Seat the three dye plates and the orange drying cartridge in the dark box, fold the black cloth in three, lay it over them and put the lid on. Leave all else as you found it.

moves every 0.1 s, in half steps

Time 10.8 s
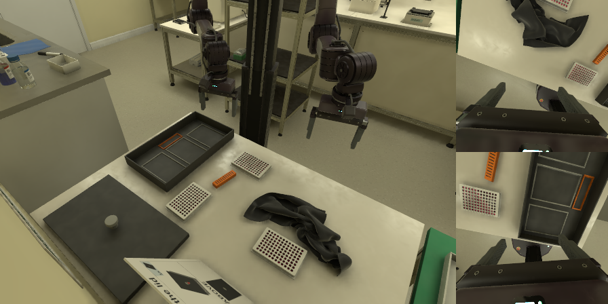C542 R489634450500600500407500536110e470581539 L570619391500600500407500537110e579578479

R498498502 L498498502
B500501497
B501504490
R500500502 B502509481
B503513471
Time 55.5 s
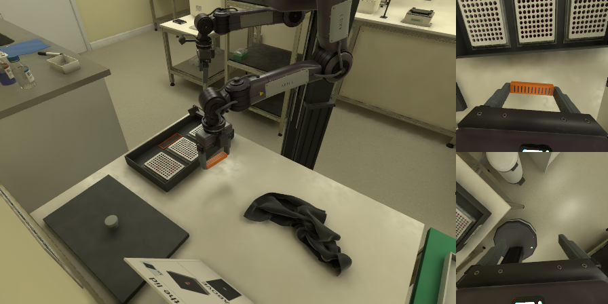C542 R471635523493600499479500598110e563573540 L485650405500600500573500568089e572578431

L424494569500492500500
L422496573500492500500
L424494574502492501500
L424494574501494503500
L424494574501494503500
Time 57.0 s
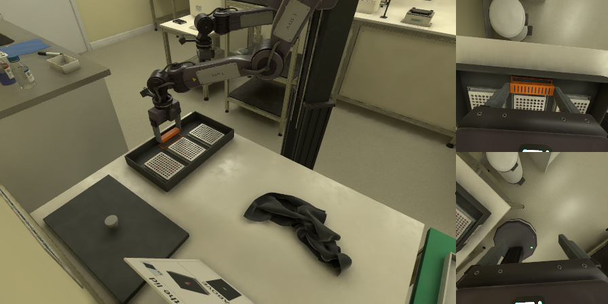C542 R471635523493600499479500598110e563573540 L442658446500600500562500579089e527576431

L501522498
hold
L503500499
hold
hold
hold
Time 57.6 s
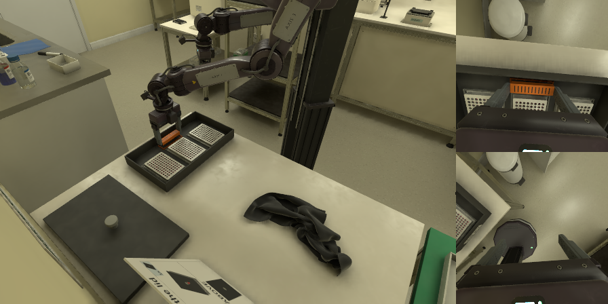C542 R470635523493600498479500598110e563573540 L441660446500600500562500579089e526576431

hold
hold
hold
L504498498
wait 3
L500502500
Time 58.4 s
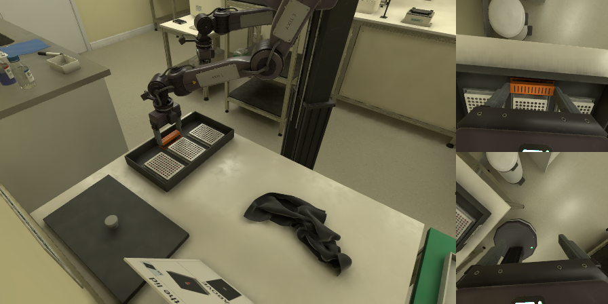C542 R470635523493600498479500598110e563573540 L442660445500600500562500579089e527576431

L500504500500502500500
L502506501
L503508499
L503510499
L503510499
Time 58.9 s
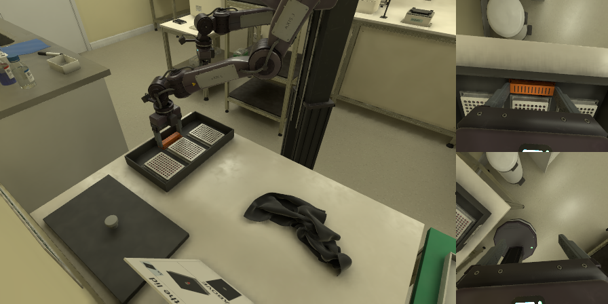C542 R470635523493600498479500598110e563573540 L442663445500600500562500578089e525576431

hold
L500500500
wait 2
L500498500499500502510
L500498500499500502506
hold
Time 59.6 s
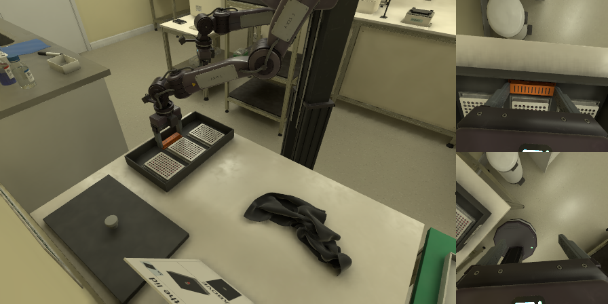C542 R471635523493600499479500598110e563573540 L442663445500600500562500578089e525576431

hold
hold
hold
L503494499
L504482498
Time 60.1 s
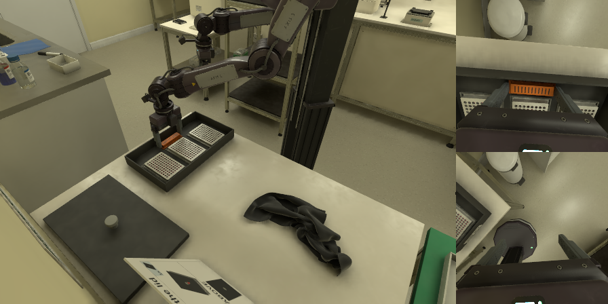C542 R470635523493600498479500598110e563573540 L441662446500600500562500578095e525576431

L506466497500498500495
L510450494500496500500
L523444485502490501492
L541450473502482501500
L558460460500474500492
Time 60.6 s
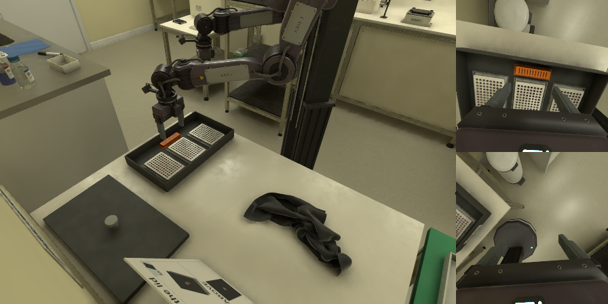C542 R470635523493600498479500598110e563573540 L448649441499600500554500584080e535579429

L572470452499466502500
L581476446501462503492
L582478444501462503500
L581478446501462503492
L581480446501462503500
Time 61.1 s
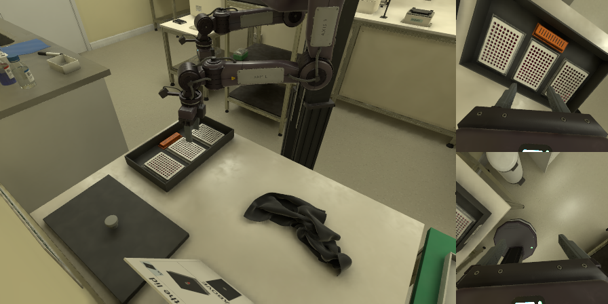C542 R471635523493600498479500598110e563573540 L469642427495600500521501598063e559581425

L581480446499462502492
L581478446499462502500
L578478446502464501495
L573480450502466501500
L560484461499472502500
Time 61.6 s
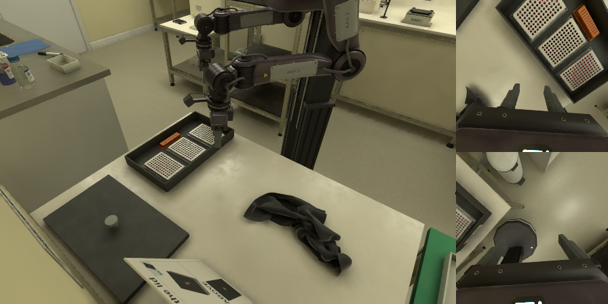C542 R471635523493600499479500598110e563573540 L490637413493600499487500599050e580576429

L541488473499480502500
L525494485500488500500
L510498494
hold
hold
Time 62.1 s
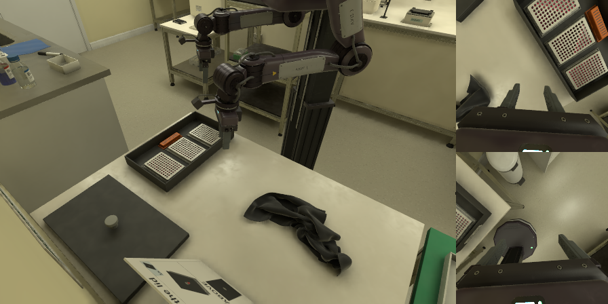C542 R470635523493600499479500598110e563573540 L494636410493600499479500598050e584574432

hold
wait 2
L503498502
hold
L502500501
hold
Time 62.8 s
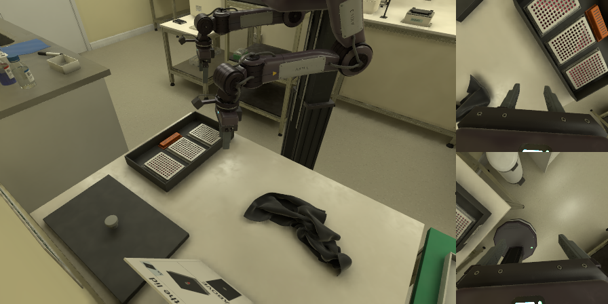C542 R470635523493600499479500598110e563573540 L494636410493600499480500598050e584573432

hold
L502498501
B498504506
B496510517
B492516530
B489523541
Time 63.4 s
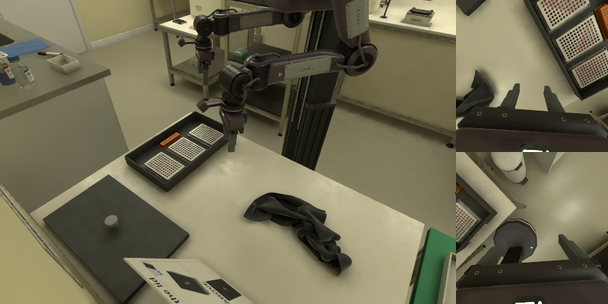C542 R471635516494600498475501597110e563573537 L500635404494600498475500597050e590573430

B486529551
B483533560
B481536567
B480539571
B479541574
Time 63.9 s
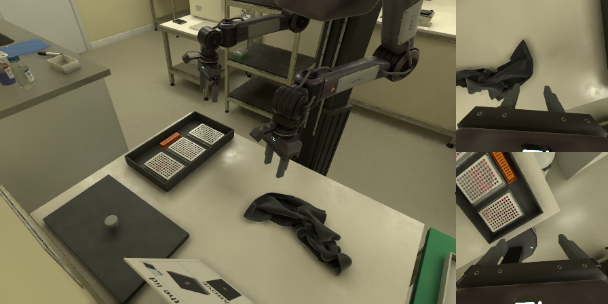C542 R480635478494600497453500588110e564573520 L535636377494600497453500588050e615573423

B478541575
B479540574
B480539571
B481536565
B484532558
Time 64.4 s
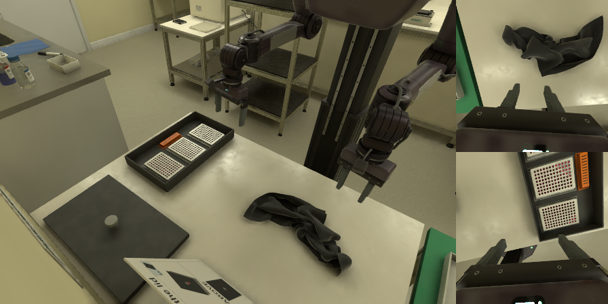C542 R502635439495600495430500572110e570573503 L582636356495600496430500572050e646573423

B487527550
B489521539
B492515528
B496509516
hold
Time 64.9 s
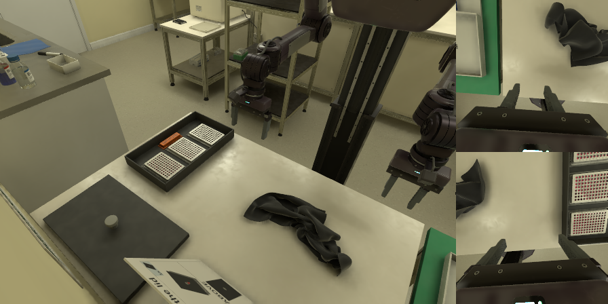C542 R516634422496600495421500562110e575573495 L606636351495600495421500562050e661574426

hold
B500500500
R501506502e498508501 L501506502e498508501
R504518501e498520501 L504518501e498520501
R504524501e500528500 L504526501e500526500
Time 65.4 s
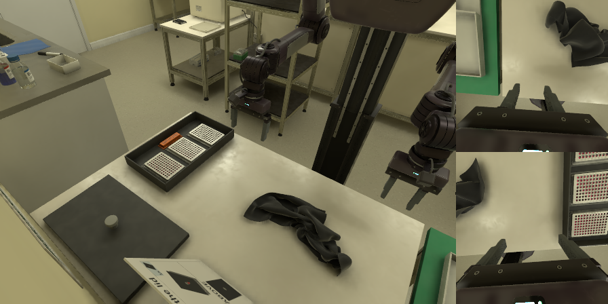C542 R515637422496600495421500562110e575575495 L606638352496600495421500562050e661575426

R503520501e500524500 L503522501e502524499
hold
hold
hold
hold
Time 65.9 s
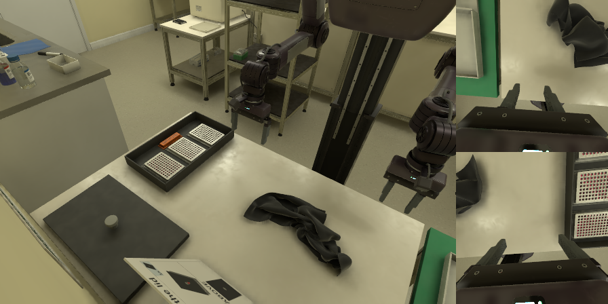C542 R515639422496600495421500562110e575578495 L606640351496600495421500562050e661578426

R500500500500498500474 L499500503500500500495
R500502489500488500500 L489502506
R501506472502476499460 L475506509502500499492
R501510449504458499460 L455510516504498499494
R501514430506440498460 L435514521505498496496
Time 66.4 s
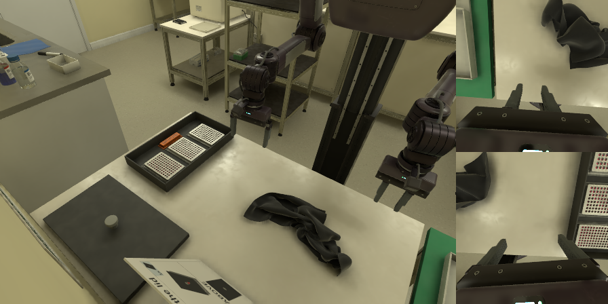C542 R515641416497600496411500546100e570581491 L600642354496600496421500561039e662580421

R500516415506428498460 L422518525505498496500
R501516411506424498460 L416520527505498496500
R502516410504424501466 L413518530
R502516410502424499500 L416518532502498499500
R501516411500424500500 L419520530
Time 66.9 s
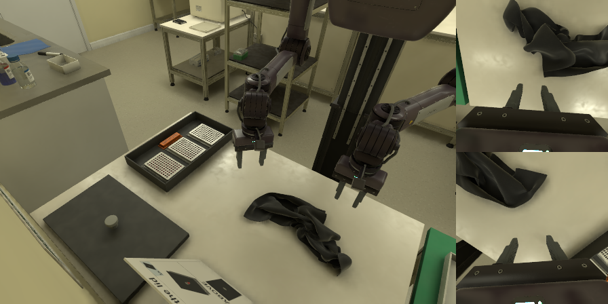C542 R515646391500600500403500475052e554586471 L577648361500600500420500560038e653585406

R502514410500424500500 L424524526
R501516413500424500500 L441528520501498502500
R501518417497430499500 L462530513
R503526435497446499500 L484526508
R503530454498462501500 L498520505
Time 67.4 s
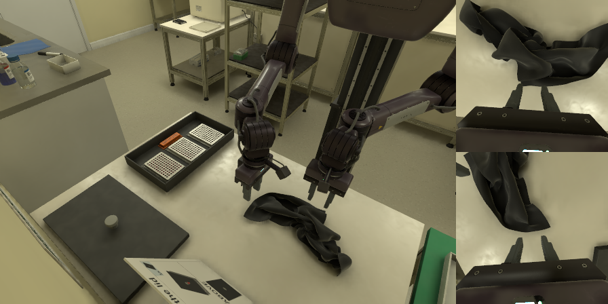C542 R515652368500600500439500421038e540583451 L563656365500600500419500559038e642586404

R501528478498480501500 L501510504
R501522496
R503512501500500500500
R503502501500500500500
hold
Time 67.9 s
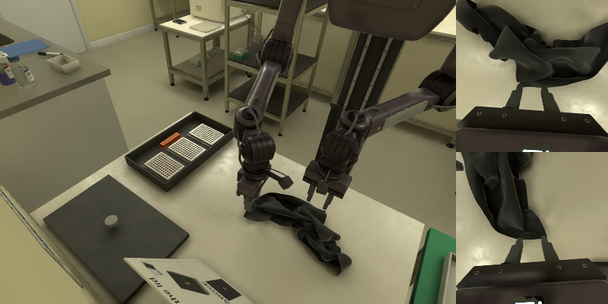C542 R515657365500600500447500415038e536581448 L563657365500600500419500559038e642586405

hold
R501498502
hold
R503496501 L502498499
hold
R503498501
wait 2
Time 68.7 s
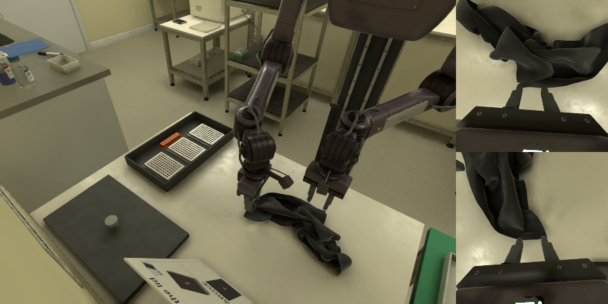C542 R515657365500600500447500415038e536581448 L563657365500600500419500559038e641586405

R501510504 L503504503500486500500
R501520504 L506512506500472500500
R501528504 L505524509500472500500
R502534506 L503532508500478500500
R502530506 L501532504500488500500
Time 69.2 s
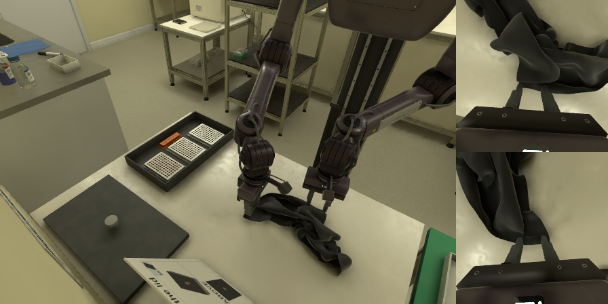C542 R516664366500600500447500415038e534580447 L564663366500600500409500541038e639586408

R501520502 L503528501
R503512501 L502520499
R503508501500500500493 L501512502500500500494
R503504503 L499504503
R505504507500500500490 L497502503500500500490
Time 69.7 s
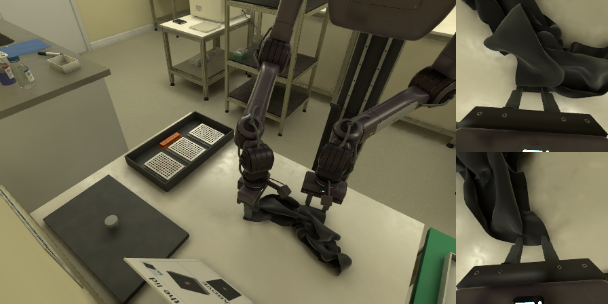C542 R516667366500600500447500415038e533580446 L564667366500600500408500540038e637585409

R506504511500500500490 L495502504500502500490
R506504511500500500490 L495502504500502500490
R506504511500500500490 L495502504500500500490
R506504511502500499490 L496502506500500500490
R506504511502500499490 L496502506500500500490
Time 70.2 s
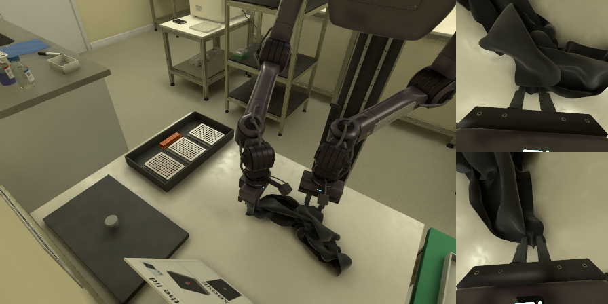C542 R517667368500600500447500415018e534581448 L562667367500600500409500541026e636585409

R506504511500500500491 L495502504500500500490
R509504514500500500491 L491502505500500500491
R510504516500500500495 L490502508500500500491
L494502506500500500495
R505504507
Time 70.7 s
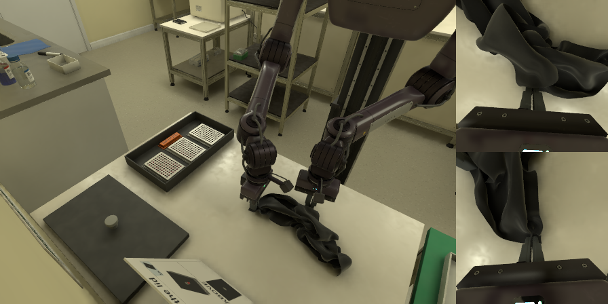C542 R518667370500600499447499415003e535582451 L560667368500600500409500541003e634585408

hold
hold
R504500511 L501498496
R506496517 L500494489
R505490521499502503500 L498488482498500501500
R502482523499504503500 L497482478497500503500
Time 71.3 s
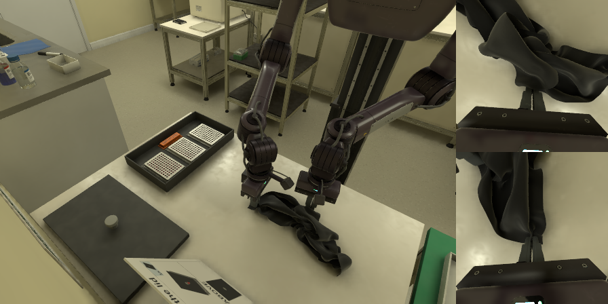C542 R518666372499600499446499416003e536583455 L559666365500600500409500541003e634585407

R501474521498508501500 L495476474497502503500
R502468516496512501500 L496470470496502501500
R500464513496516501500 L491462463497502503500
R496458512496520501500 L491458461497504503500
R493452509496526501500 L487450458495504504500
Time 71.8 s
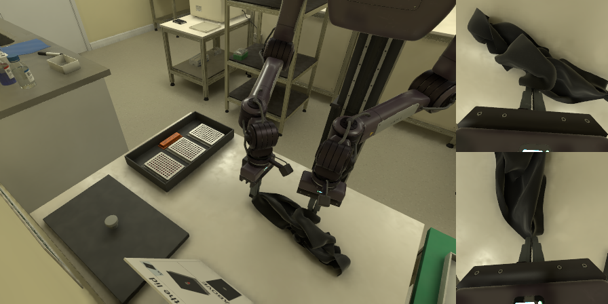C542 R518657377498600496436495423003e540585462 L557657356497600497410499543003e634586403

R492446507494532502500 L487444458494504502500
R489440500492536501500 L487440458494506502500
R487436492492540501500 L485436457493506505500
R485434482489544500500 L484434461491506505500
R483434476487546498500 L486434465491508505500
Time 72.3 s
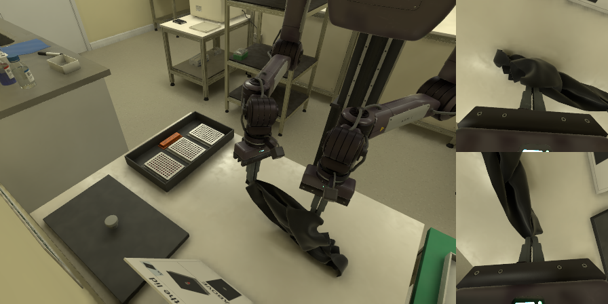C542 R514640375495599489413490452003e548586464 L552640344493599490412498547003e633585393

R480434473485548499500 L486434465490508508500
R479434471483548500500 L484432465488506508500
R479432471480546498500 L484434467486506509500
R479432469480546498500 L484434467484508510500
R479434469478546499500 L484434467482508510500
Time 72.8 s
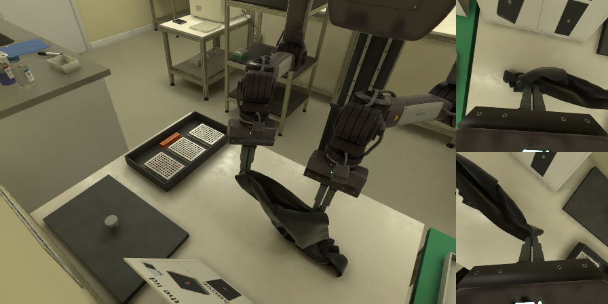C542 R508622367489597476401488497003e549586461 L548622335484597479416498554003e634585386

R479434471475544500500 L484432467481506511500
R480432473473542501500 L485432469481506511500
R480430473473540503500 L485430469481506513500
R478428474475538502500 L485428469481506513500
R478424474473532503500 L485424469479504514500
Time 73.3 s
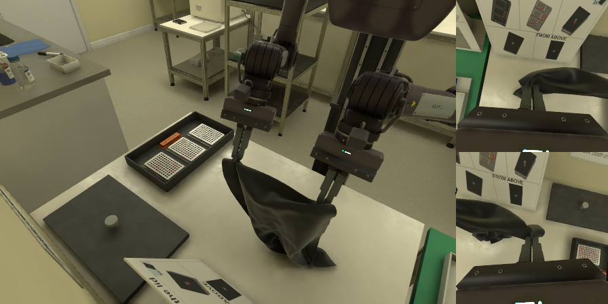C542 R502603359475589461408492539003e542585462 L543603326472589464419499559003e636583378

R481420475474528505500 L485420469479504514500
R481416477475524507500 L486416471479504514500
R482416479477520508500 L486416473479502514500
R483418481477516508500 L489418474481502513500
R483424483480512509500 L492424477483502512500
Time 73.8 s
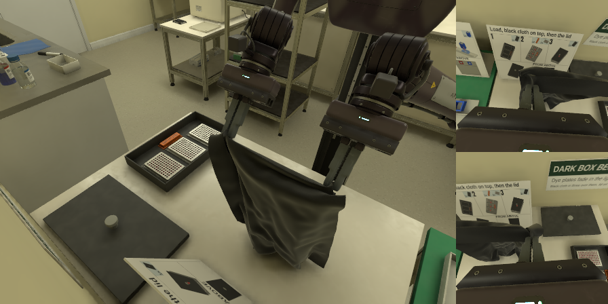C542 R497581352461576448419498559003e528581460 L539580317460576449421500562003e636579369

R485428486484508510500 L493428481485500512500
R487436488486506509490 L494436483487500511500
R490444491488502508500 L497444484489500510500
R492452494490500508500 L498452488490498508500
R492460496492500507500 L499462492492498507500
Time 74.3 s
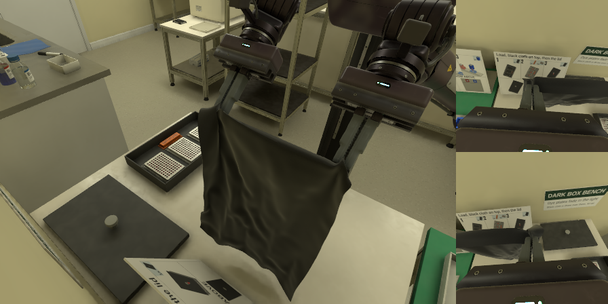C542 R494564348454565440421500561003e520577457 L536564313452565441422500563003e635576363

R492470496496502506500 L502472493493498505500
R496482499497502503500 L502482495
R496492501 L502490495498498501500
R497498503
hold
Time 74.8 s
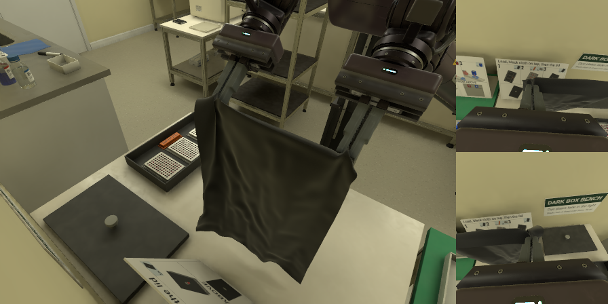C542 R493559346452562438421501562003e518576456 L536559312451562439422500563003e634575361

hold
hold
hold
hold
hold
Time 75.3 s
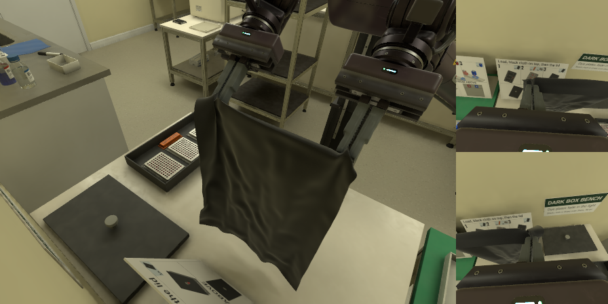C542 R493559346452562438421501562003e518576456 L536559312451562439422500563003e634575361

hold
hold
hold
hold
hold
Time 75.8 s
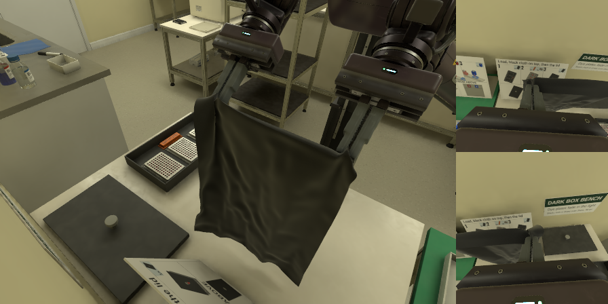C542 R493559346452562438421501562003e518576456 L536559312451562439422500563003e634575361

hold
hold
hold
hold
hold
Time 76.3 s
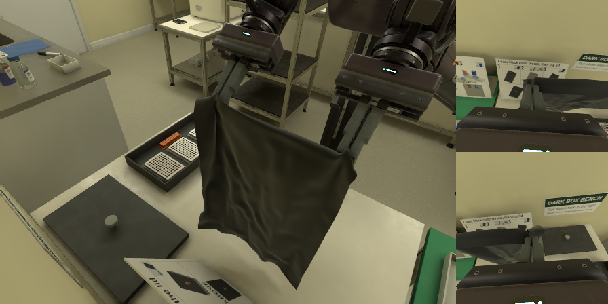C542 R493559346452562438421501562003e518576456 L536559312451562439422500563003e634575361

hold
hold
hold
hold
hold
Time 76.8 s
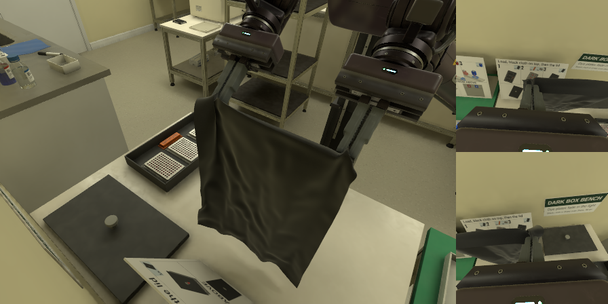C542 R493559346452562438421501562003e518576456 L536559312451562439422500563003e634575361

hold
hold
hold
hold
hold
